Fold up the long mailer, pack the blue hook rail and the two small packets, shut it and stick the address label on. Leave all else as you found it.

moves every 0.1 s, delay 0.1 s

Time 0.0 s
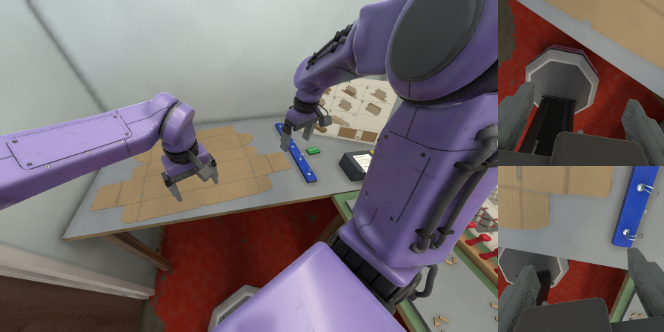C548 R539600362500600500584500554094e540511286 L463603317500600500584500554094e409542252 E467548

hold
R500498500 L500498500
R500492500e500492500 L500492500e500492500
R500484500e500484500 L500484500e500484500
R500475500e500476499 L500475500e500476500
R500469499e500474498 L500469499e501472499
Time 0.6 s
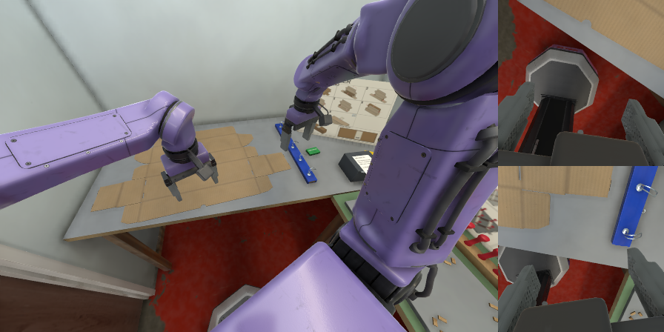C548 R539600362500600500584500554094e540509285 L463602317500600500584500554094e410541252 E467548

R500469499e500474498 L500469499e501472499
R500472500e500474499 L500472500e500473499
R500474500e500474500 L500474500e500475500
R500475500e500474501 L500475500e500475500
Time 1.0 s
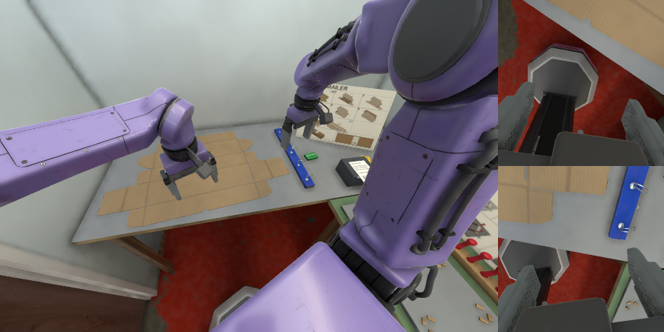C548 R539599362500600500584500554094e540509285 L463601317500600500584500554094e410540252 E467548

R500475500e500474500 L500475500e500474500
R500475500e500474500 L500475500e500474500
R500474500e500474500 L500474500e500474500
R500476500e500474501 L500476500e499475500
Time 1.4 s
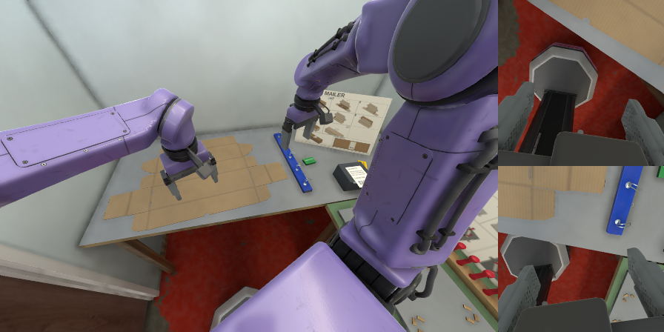C548 R539599362500600500584500554094e540509285 L463601317500600500584500554094e410540252 E467548

R500482500e500476502 L500482500e498479501
hold
hold
hold
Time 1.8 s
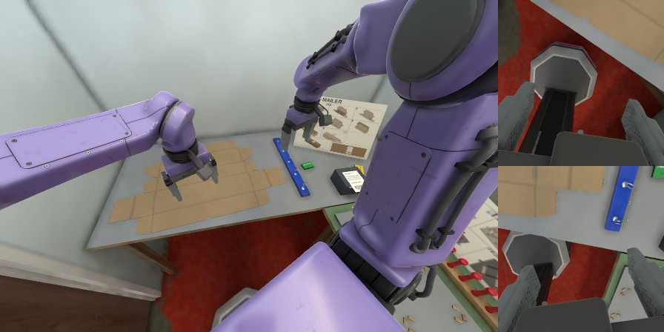C548 R539601362500600500584500554094e540511286 L463603317500600500584500554094e409542252 E467548

R500499500
hold
hold
B501500498
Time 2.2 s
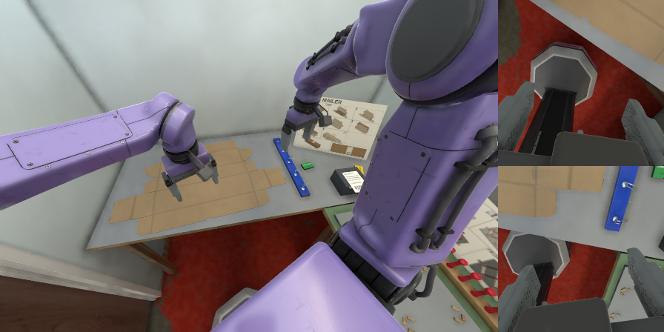C548 R539600362500600500584500554094e540511286 L463603317500600500584500554094e409542252 E467548

B509500488
B521499471
R500501502 B535499452
B545498440
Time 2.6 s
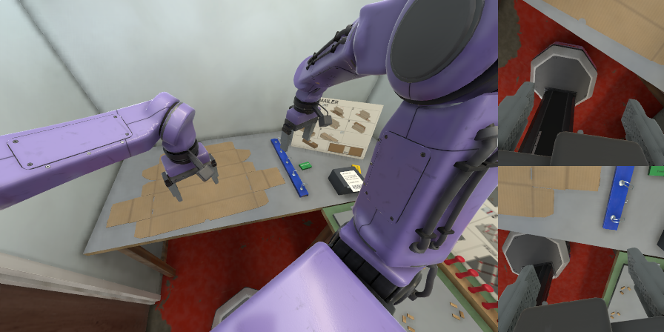C547 R539600363500600501584500554094e539511289 L463602317500600501584500554094e409542257 E467548

R500502505 L500502505 B550497434
R501501502 B549497433
B542498444
B531499460
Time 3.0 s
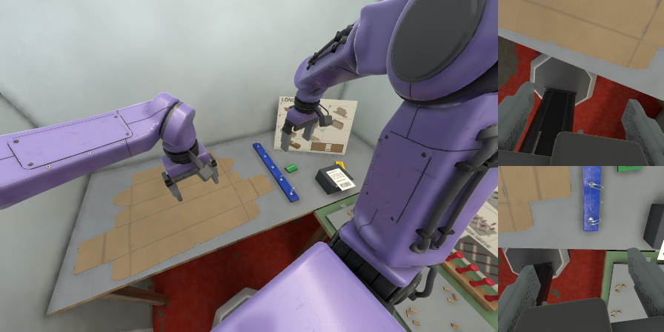C548 R540601362500600500584500554094e541510285 L463603316500600500584500554094e410542254 E467548

R501498496 L501498496 B516499479
R499497496
R498497497 L499498496
hold
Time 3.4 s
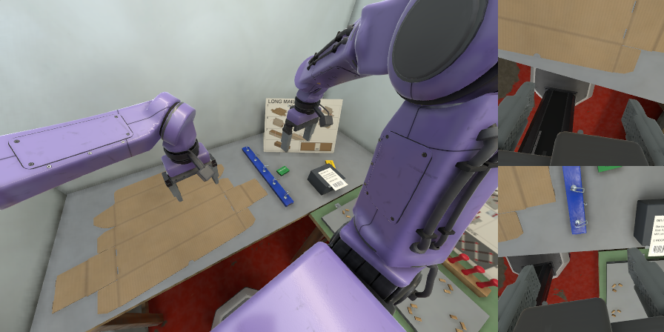C548 R539601362500600500584500554094e540510285 L463603316500600500584500554094e410542251 E467548

R499500500
hold
hold
hold
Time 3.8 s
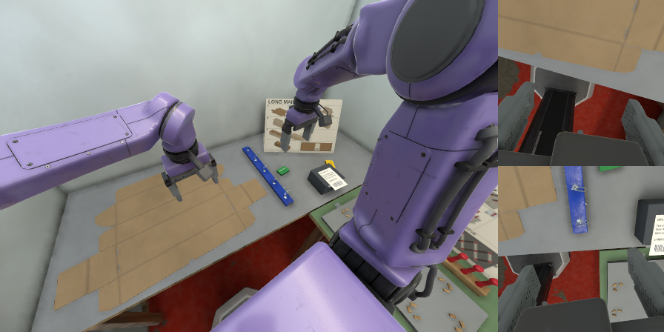C548 R539601362500600500584500554094e540511285 L463603317500600500584500554094e409542252 E467548

L500499498
hold
hold
hold
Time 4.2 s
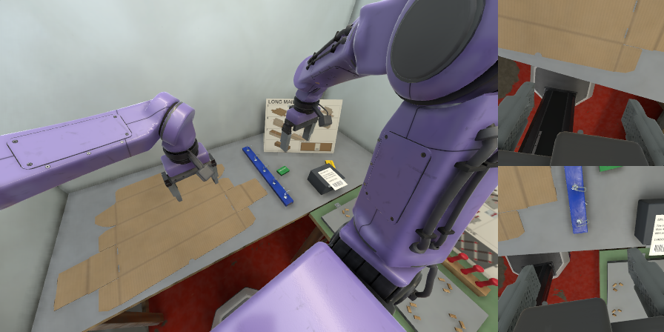C548 R539600362500600500584500554094e540511286 L463602317500600500584500554094e409542252 E467548

E505501
E526504
E558509
E590514
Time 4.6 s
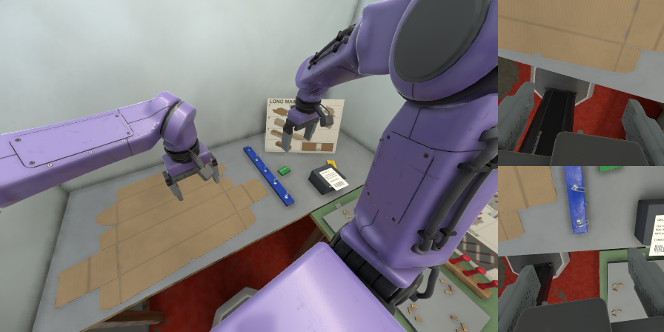C548 R549600359500600500588500548094e544510282 L469602319500600500588500548094e411542259 E471548

E609517
E607516
E583513
hold
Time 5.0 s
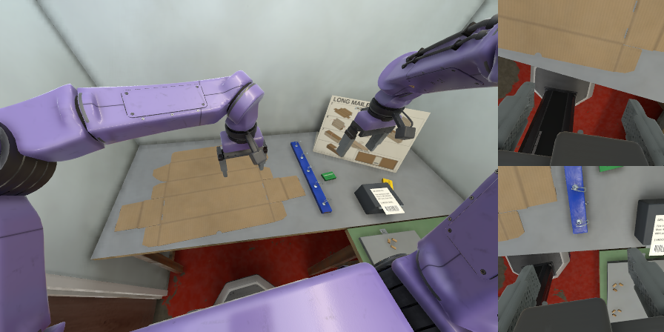C552 R593599331500600500599500512094e560509262 L504601324500600500599500512094e428541289 E493552

hold
hold
hold
hold
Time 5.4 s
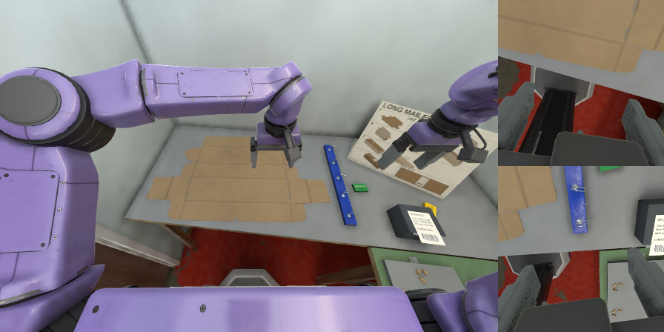C553 R604599319500600500600500500094e563509255 L516601323500600500600500500094e436540297 E500553

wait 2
L500500500
L500502503502500500500
L501505509504499499500
L502509518508498499500
L503512526512496497500e502499500
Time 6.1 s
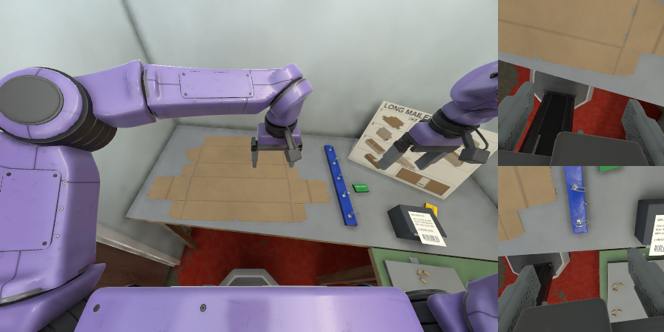C553 R604599319500600500600500500094e563509255 L516602325501600504600499501094e436541298 E500553

L505515534517496496500e502498499
L506516540520496495500e502498499
L508516546523497493500e503500500
L510516549524499491500e503499499
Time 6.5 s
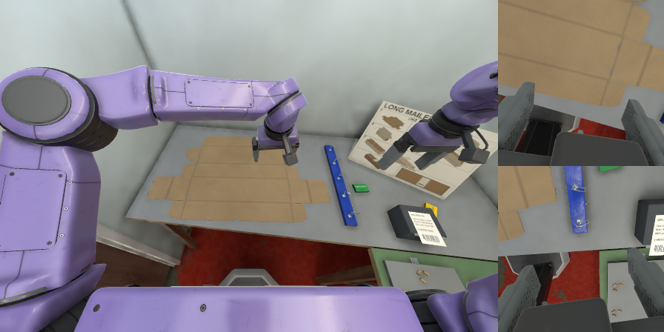C553 R604599319500600500600500500094e563509255 L518608338505597525600494505094e437540298 E500553

L512515550525501489500e503499499
L515513547525504487500e503499499
L518512542524507485500e502499500
L520512533521511484500e502499499
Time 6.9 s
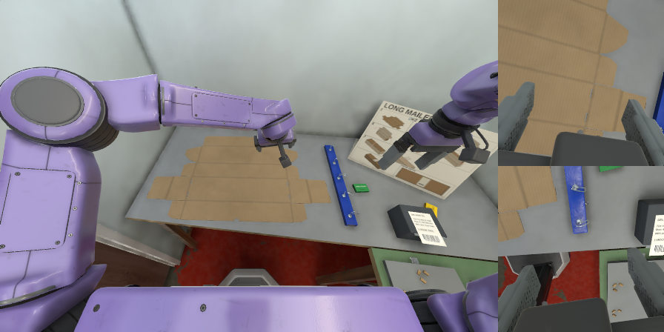C553 R604599319500600500600500500094e563509255 L524613357522581554597477496094e438540297 E500553

L522515523517515483500e503499499
L520518512513518484500e503498498
L514522501507520485500e504495497
L504528491501521488500e505493495
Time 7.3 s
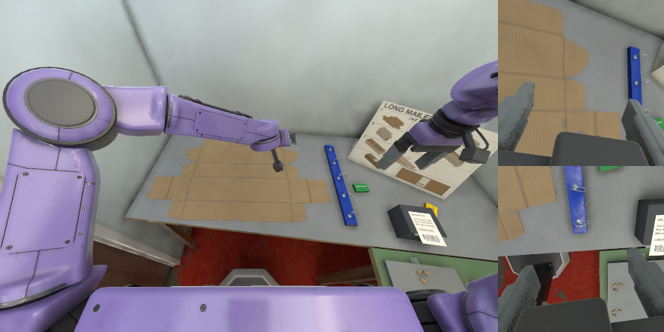C553 R604598319500600500600500500094e563509254 L530618361544568558590463475094e440540297 E500553

L491534482494521493500e506491494
L475539478487517499500e507489492
L459540478483512505500e507487491
L445538480480506510500e509486489
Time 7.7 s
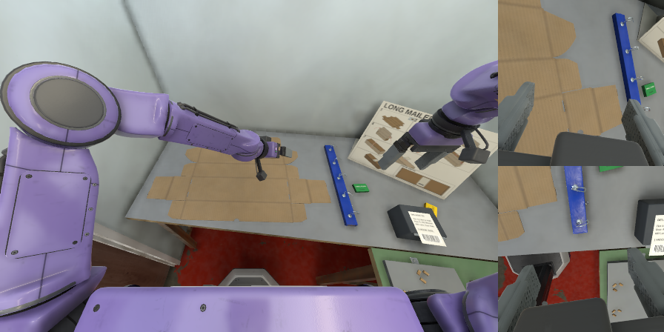C553 R604599319500600500600500500094e563509255 L521633354558573537581455461094e441537295 E500553

L433537479479502515500e510486487
L424532480478497519500e510486487
L420526481479494521500e510487488
L418519483481492523500e509488489
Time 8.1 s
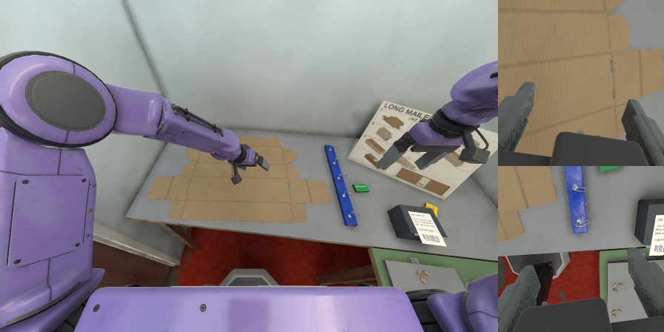C553 R604598319500600500600500500094e563509255 L499642348543588520589464472094e444532291 E500553

L419513484483490524500e509490490
L423507486486489523500e508491491
L431502488488489521500e508493492
L441499490491490518500e507495493
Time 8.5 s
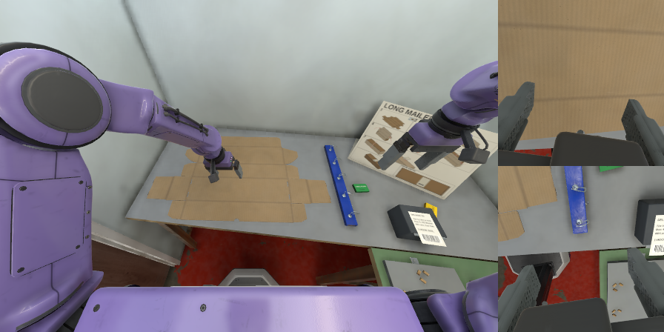C553 R604599319500600500600500500094e563509255 L470646342513599505599487490094e445528288 E500553

L454497492493492515500e506496495
L467497494495494511500e504497496
L481497497497497507500e503498498
hold
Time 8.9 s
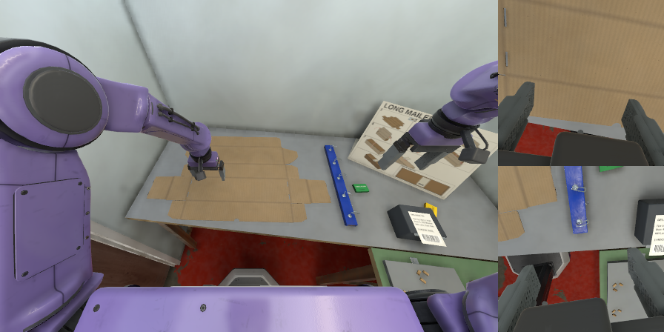C553 R604599319500600500600500500094e563509255 L459645341501600500600499497094e446527286 E500553

L498499500
hold
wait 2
R497504499498499500500
R492512498495496500500e502502507
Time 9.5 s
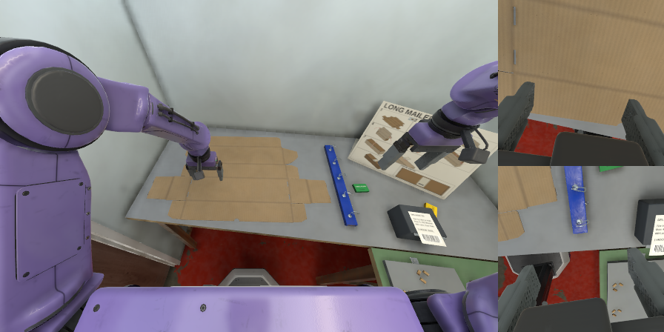C553 R604599319500600500600500500094e563509255 L458645341500600500600500497094e447527286 E500553

R485523495490492499500e505504513
R477534491485488499500e508507519
R470544486480484499500e509510526
R463552481477480499500e511514532
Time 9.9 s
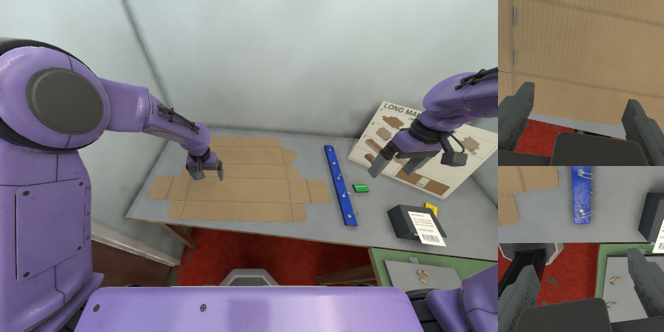C553 R597609316502599484599500512094e565511261 L458645341500600500600500497094e447527286 E500553

R458556476474475499500e513518537
R455558472474471499500e515523540
R453557469475467499500e517528542
R450554467477464500500e518532542
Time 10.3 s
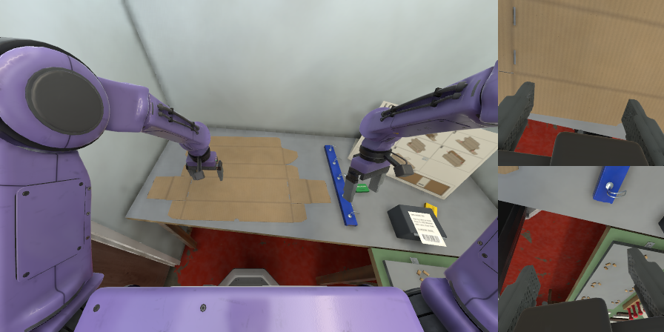C553 R582629307514589457590507543094e570518274 L458645340500600500600500497094e447527286 E500553

R447550468481461502500e519537541
R444546471486460505500e520541539
R441540476491461509500e521544535
R438534481497463512500e521545531
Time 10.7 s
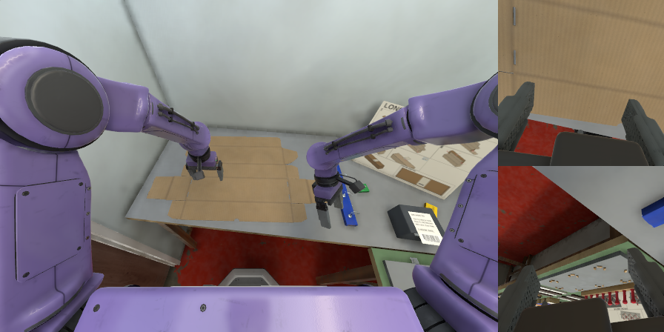C553 R564646297533580451560522577094e576532288 L458645340500600500600500497094e447527286 E500553

R436527487502466515500e522546527
R433520492507471518500e522546522
R433512498511476520500e522546517
R435505504514481521500e521544512
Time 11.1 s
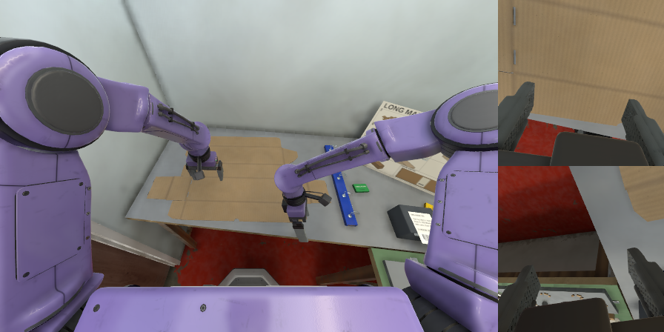C553 R541654294533589468523525594094e583548297 L458645341500600500600500497094e447527286 E500553

R439497508515486521500e520542509
R445492512515491520500e518537506
R453488513514495519500e516533503
R462487514513497517500e515526500
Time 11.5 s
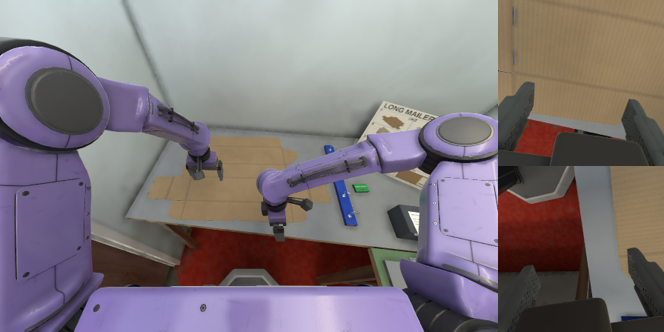C553 R521652297514598488505511599094e588561300 L458645341500600500600500497094e447527286 E500553

R471487512511499514500e512522499
R480490510508500510500e508516499
R488493506505500506500e506510499
hold
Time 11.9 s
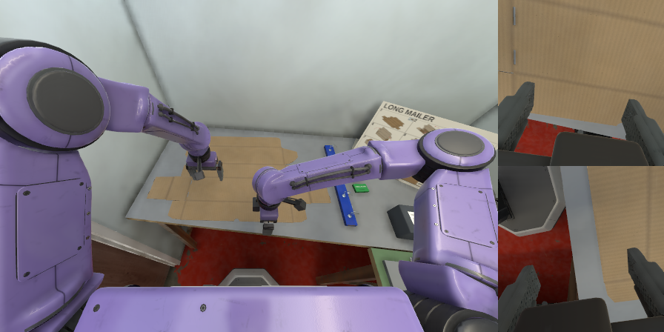C553 R512648301501600499503500600094e592567300 L458645341500600500600500497094e447527286 E500553

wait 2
R500500500
hold
R498501500500500500460 L502502501
R486507499500500500460 L511510509
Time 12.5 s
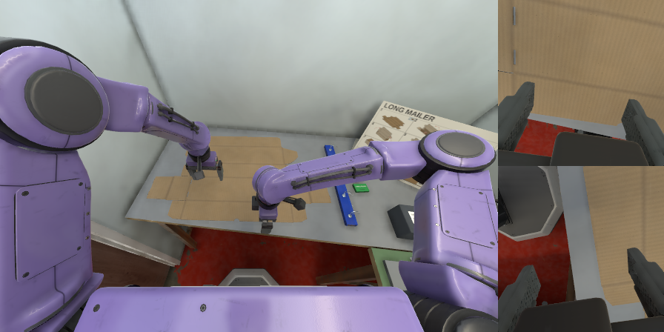C553 R512648301500600500503500600070e592567300 L459645341500600500600500497094e447527286 E500553

R471515498500500500460 L522521518500499500500
R460527498500500500460e456516519 L531533526
R457536499500500500460e453525518 L534542529
R465546500499500500479e461532513 L534548528e515549529
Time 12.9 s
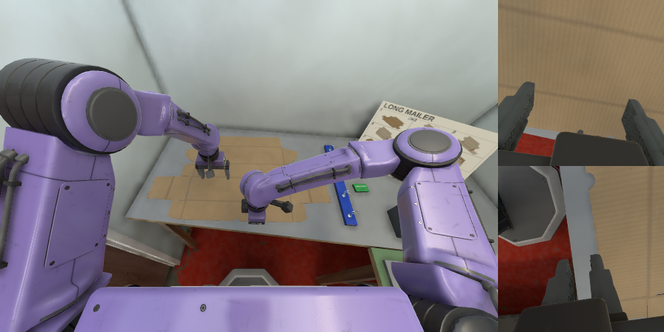C553 R501655301501600500503500600012e579572305 L467655348500600499600500498094e453538293 E500553

R476550502e471534508 L532550524e509552527
R489547503e484532503 L525545518e502548522
R496538503 L517536513e502538515
R500523502 L509522507
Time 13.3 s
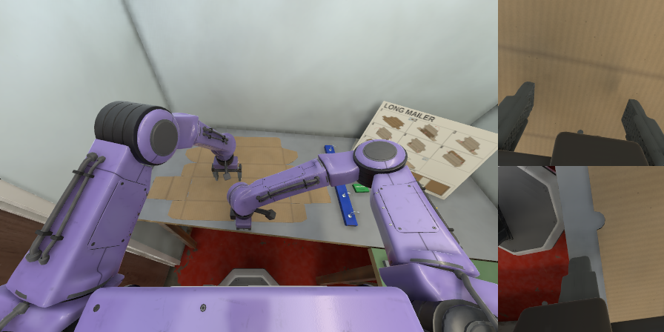C553 R495671302501600499503501600000e571583307 L476670355500600499600500498094e455554301 E500553

R500511501501500501500
hold
hold
hold
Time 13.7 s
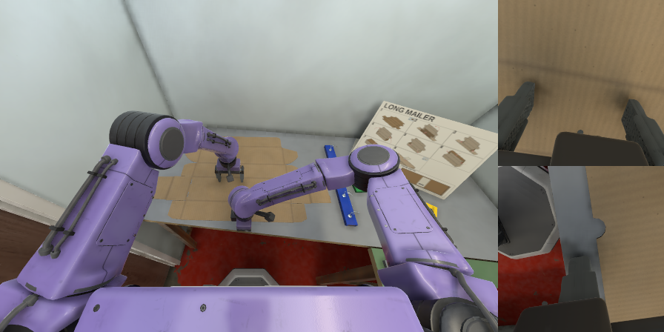C553 R495674302500600500503500600000e571585307 L477673356500600500600500498094e456557303 E500553

hold
L500502500
L500505500
L499507500
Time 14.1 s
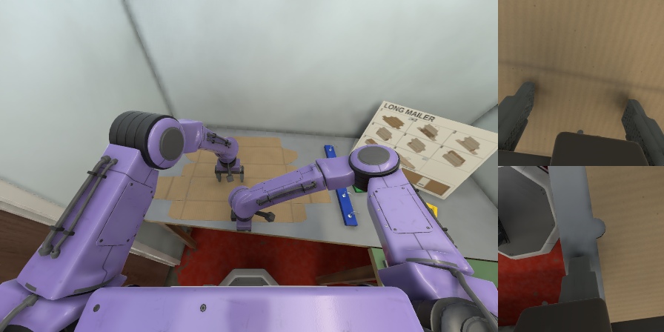C553 R495674302500600500503500600000e571585307 L477673356500600500600500498094e456557303 E500553

L499507500
L499507500501500500500
L500507500
L500507500
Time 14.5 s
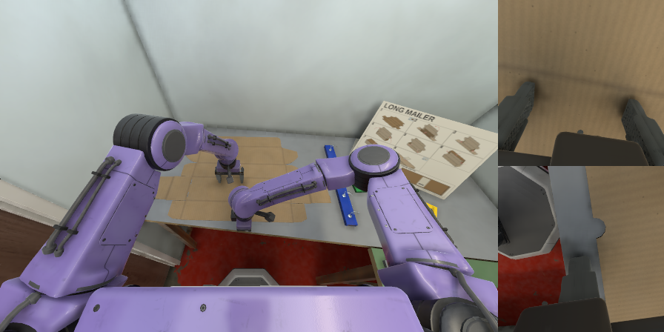C553 R495674302500600500503500600000e571585307 L477676356500600500600500497094e456559303 E500553

L500507500
L500500500
hold
hold
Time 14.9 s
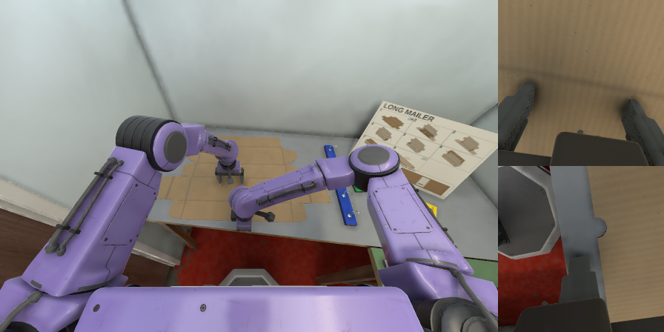C553 R495674302500600500503500600000e571585307 L477676356500600501600500498094e456559303 E500553

hold
hold
hold
R500505501 L500503500499501500500
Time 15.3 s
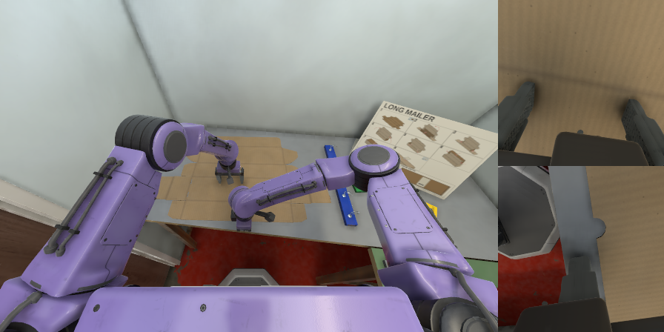C553 R495674302500600500503500600000e571585307 L477676356500600501600500498094e456559303 E500553

R500509502 L500506500
R500511502 L500507500
R500508504 L500508500
R500505505 L500509500
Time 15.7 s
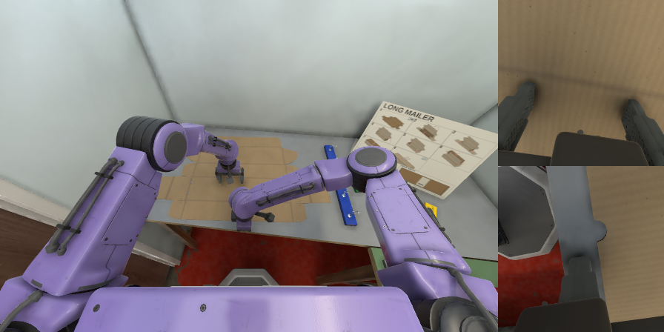C553 R495677303500600500503500600000e570586308 L477677357500600500600500497094e456560304 E500553

R499503506
R499501508
R500501511
R500501511
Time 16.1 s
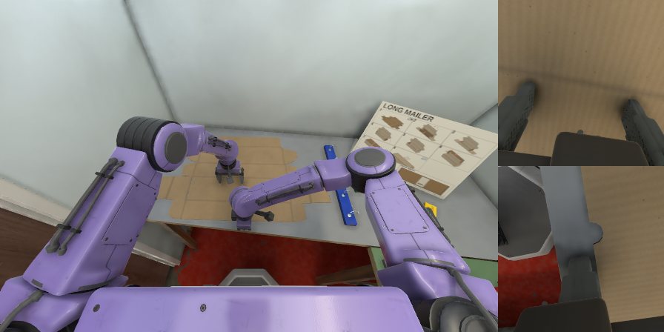C553 R494677305500600500503500600000e570586308 L477677357500600500600500497094e456560305 E500553

hold
hold
R500499505
R500497505
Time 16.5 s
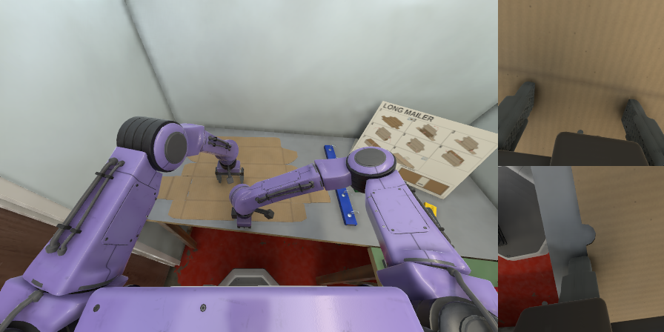C553 R494677306500600499503501600000e570586308 L477677357500600500600500497094e456560305 E500553

R500494506
R500491506e503496500
R500488507e504494500
R500485508e504492500
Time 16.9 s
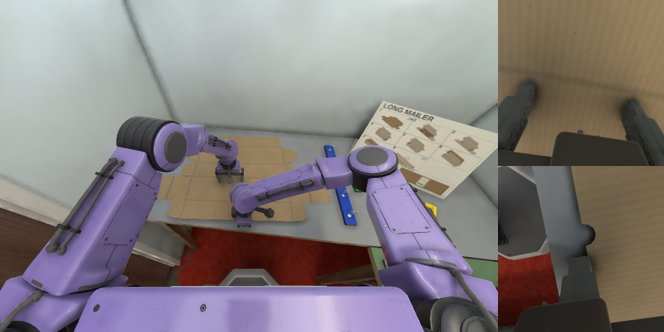C553 R495674306500600499503501600000e571585308 L477676357500600500600500497094e456560305 E500553

R500482509e505489500
R500480510
R499478512
R499477515
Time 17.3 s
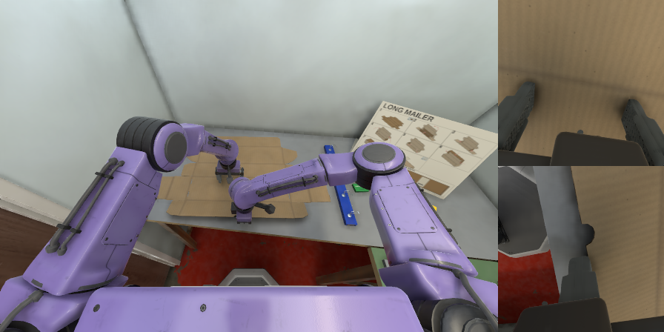C553 R495668308500600499503501600000e572581308 L477677357500600500600500497094e456560305 E500553

R499478518
R500481514502500500500
R502491496506500500500e503492499
R505503477512500500500e500493500
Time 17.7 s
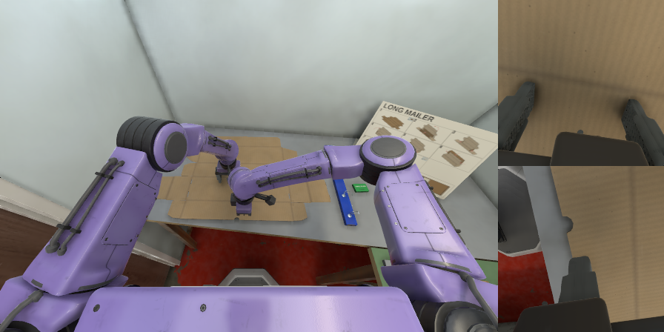C553 R495661311500600504503496600000e573576308 L477676357500600500600500497094e456560304 E500553

R518528471516500499500e503505500
R529545480518500499500e506515499 Le501505502
R533546493514500500500
R528528503509500500500
